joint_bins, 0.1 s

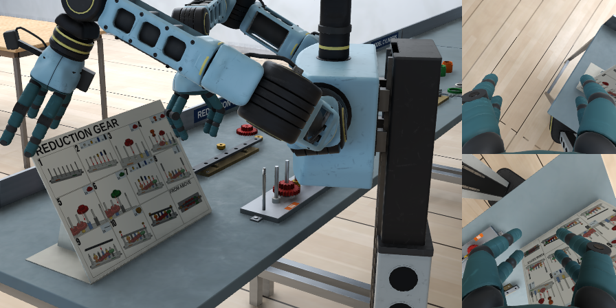R joints 119 18 -93 108 121 -83 56, 331 31 268, -5 10 -99, 84 54 1, 47, tips 19 -32 131, 19 32 131, -19 32 131, -19 -32 131. L joints -8 112 34 90 -76 87 -71, 487 466 402, 47 6 -88, 13 -99 0, 112, tips 19 66 131, 19 -66 131, -19 -66 131, -19 66 131. Torso joints 705. Base. Camera 19 1449 733, 16 -93 -34, -99 -16 0

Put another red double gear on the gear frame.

127 134 129 121 130 124 126 108 128 128 128 128 128 128 128 128 128 128 128 128 128 128 128 128 128 128 128 255 128 128 128 128 128 128 128 128 128 128 128 128 128 128 128 128
